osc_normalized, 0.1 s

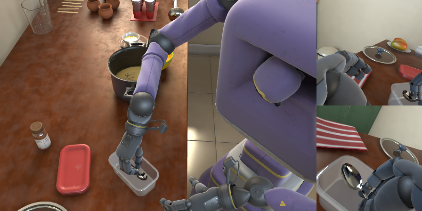R 503 -207 799, -3 21 -98, 99 14 0, 2, tips 17 30 106, 26 48 107, 7 48 107. L 481 -38 864, 5 -82 -57, -100 -6 0, 83, tips 17 11 104, 26 -92 107, 7 -92 107. Camera 768 208 1597, -45 -52 -73, -76 65 0

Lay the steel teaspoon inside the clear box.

[0.000, 0.000, 0.000, 0.000, 0.000, 0.000, 0.76, 0.001, -0.010, 0.001, 0.000, 0.009, 0.001, 0.000, 0.009, 0.001, 0.000, 0.000, 0.000, 0.000, 0.000, 0.000, -1.00, 0.000, 0.000, 0.000, 0.000, 0.000, 0.000, 0.000, 0.000, 0.000]
